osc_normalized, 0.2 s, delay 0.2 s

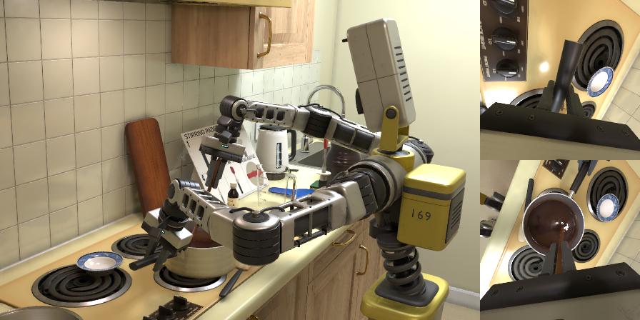R 468 164 235, 13 26 -96, 68 67 28, 9. L 465 402 93, 41 4 -91, 91 2 41, 23. Base. Camera -375 1341 673, 52 -81 -25, -83 -55 4

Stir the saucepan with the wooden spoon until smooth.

[-0.152, -0.072, 0.016, -0.030, 0.056, 0.006, 1.00, 0.000, 0.000, 0.000, 0.000, 0.000, 0.000, 0.69, 0.000, 0.000, 0.000]
